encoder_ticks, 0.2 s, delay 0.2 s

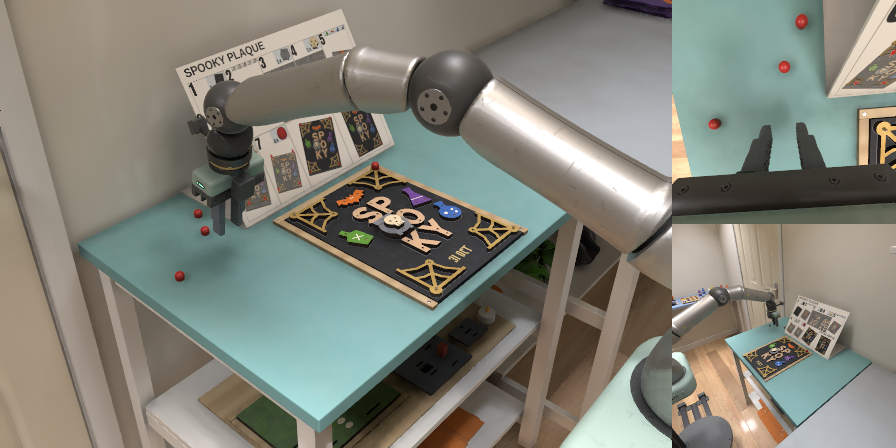R joints -8 62 1 50 -3 58 11, 771 105 863, 17 0 -99, -1 -100 0, 27. Torso joints 491. Base. Camera -39 721 1537, 56 -61 -56, -74 -67 -1
1957,2755,2065,2619,2012,2709,2171,27,491,0,0,2048

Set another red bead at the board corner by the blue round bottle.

1871,2835,2057,2476,2008,2770,2245,27,491,0,0,2048
